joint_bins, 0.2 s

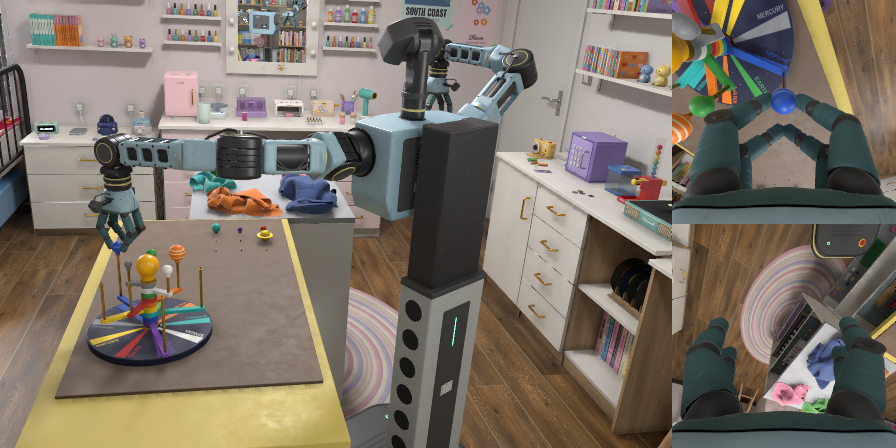R joints 15 130 -8 102 -51 91 94, 354 -442 371, 0 0 -100, 0 100 0, 112, tips 19 -66 131, 19 66 131, -19 66 131, -19 -66 131. L joints 44 103 -54 75 -79 84 4, 313 669 183, 0 0 -100, 88 48 0, 19, tips 18 17 131, 19 -18 131, -19 -6 127, -19 6 127. Torso joints 723. Base. Camera -1008 1180 766, 70 -62 -36, -65 -76 5

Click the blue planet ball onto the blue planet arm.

128 128 128 128 128 128 128 255 128 128 128 128 128 128 128 128 128 128 128 128 127 127 124 128 129 123 128 7 128 119 120 128 140 113 128 140 115 128 116 115 128 128 128 128
